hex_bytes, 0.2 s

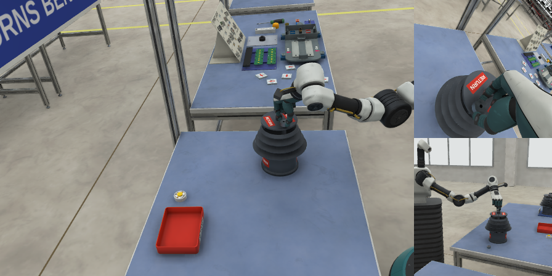R 179 697 1092, 0 100 0, -48 0 88, 10, tips 15 29 124, 15 65 125, 7 44 69, -10 41 61, -21 40 55. Base. Camera 923, -7 56 83, 99 12 0

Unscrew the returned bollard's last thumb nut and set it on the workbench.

7FC80C7FF8057FF321FFF8008008008008008008018017E98008007F17FD8007F1800800800
